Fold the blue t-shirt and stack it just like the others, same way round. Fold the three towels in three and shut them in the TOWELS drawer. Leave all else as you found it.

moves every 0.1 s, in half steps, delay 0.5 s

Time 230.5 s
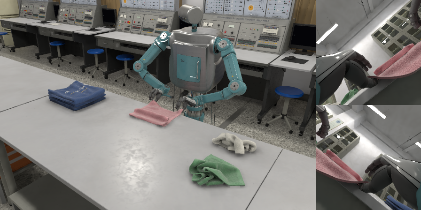C525 R488690677460547421479412458033t515521625i521569626m504568625e462655765 L532690644440547435532588535032t516479625i521432626m504432625e626655654

Rt500505500i500494500m500495500 Lt500494500i500506500m500505500
Rt499505500i500494500m500495500 Lt500494500i500507500m500505500
Rt499506500i500493500m500495500 Lt500494500i500507500m500505500
Rt500506500i500493500m500495500 Lt500494500i500507500m500506500
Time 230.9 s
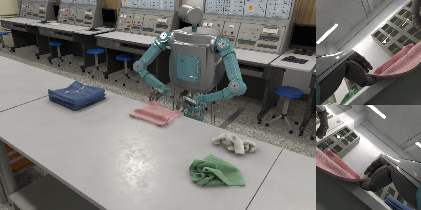C525 R488690677460547421479412458020t516527625i521561626m504562625e462655765 L532690644440547435532588535020t515473625i521439626m504438625e626655654

Rt500506500i500493499m500495500 Lt500494500i500507499m500506500
Rt500506500i500493498m500495500 Lt500494500i500506498m500506500
Rt500506500m500495500 Lt500493499m500506499
Rt500508499m500494500 Lm500502499
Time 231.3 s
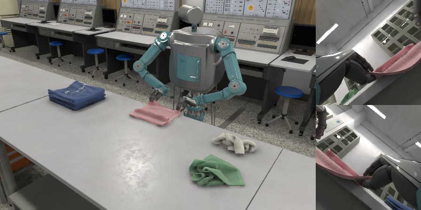C525 R488690677460547421479412458009t515532625i521555626m504557625e462655765 L532690644440547435532588535008t515467625i521445626m504443626e626655654

Rt500508498m500498499 Lt501480493i498514495m501506497
Rt502522492i498486494m500493496 Lt503468486i497522490m501509495
Rt504534484i496478489m501489493 Lt504463480i497526486m501512493
Rt504539480i495474486m501487492 Lt504463481
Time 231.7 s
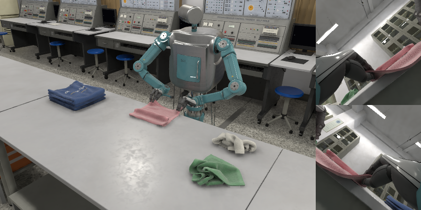C525 R488690677460547421479412458001t515536626i522551626m504552626e462655765 L532690644440547435532588535000t515464626i522448626m504450626e626655654

Ri494475487 Li497525487
hold
Rm499488493
hold
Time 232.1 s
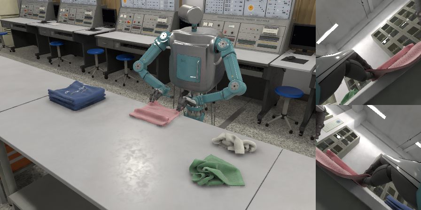C525 R488690677460547421479412458000t516538625i523550626m504549625e462655765 L532690644440547435532588535000t516461625i521450625m505452625e626655654

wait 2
B491500500
B477500500
R502496505 B465499501
B462499501
B470500500
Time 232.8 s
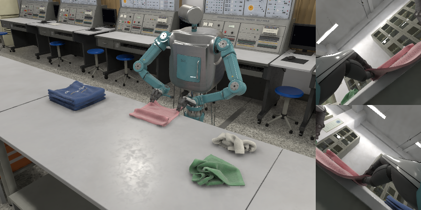C525 R488690677460547421479412458000t515538625i522549625m506550625e462655765 L532690644440547435532588535000t516461625i521450625m506452625e626655654

hold
hold
L497502497501500498500
hold
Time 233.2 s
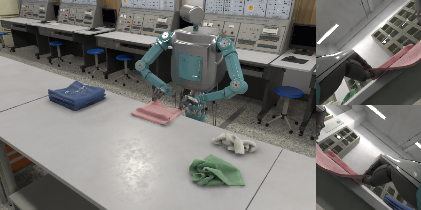C525 R496689688460547421479411459000t515538625i522549625m506550625e469655776 L539690655440547435532588535000t516461625i521450625m506452625e633655664

L501498503
hold
hold
hold
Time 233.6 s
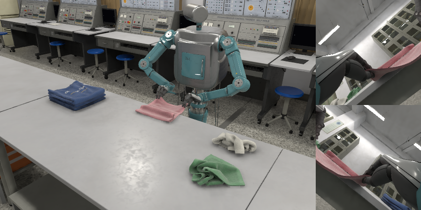C525 R497690690460547421479412458000t515538625i522549625m506550625e471655778 L541690657440547435532588535000t516461625i521450625m506452625e635655667

hold
R499490497503500499500 L499490497503500497500
R497480497508500496500 L499480497506500496500
R497470497510502495500 L499472497506500494500
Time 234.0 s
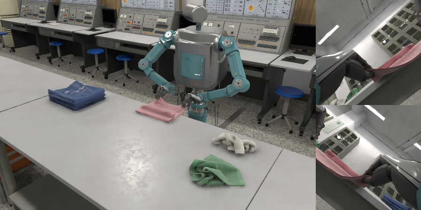C525 R498690691460547421479412458000t515538625i522549625m506550625e471655778 L541690657440547435532588535000t516461625i521450625m506452625e635655667

R497466497510502495500 L499468497507498492500
R498462495510502495500 L498460495510498491500
R496456494513502494500 L496454492511498491500
R496446492516502491500e477470494 L496446492514498490500e504472476
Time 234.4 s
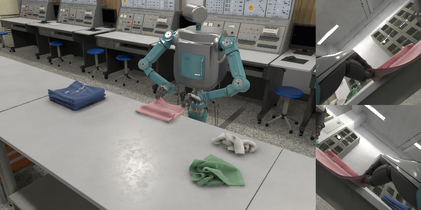C525 R498688690461548422478412457000t515538625i522549625m506550625e470654779 L541688657441549436534587536000t516461625i521450625m506452625e636654666

R494438492518502489500e474466489 L494440492515498486500
R494432492520502490500e475466485 L494432494518498485500
R494428492523502489500e477464481 L494428494518498485500
R494424492524502487500e479460474 L496424492519498483500
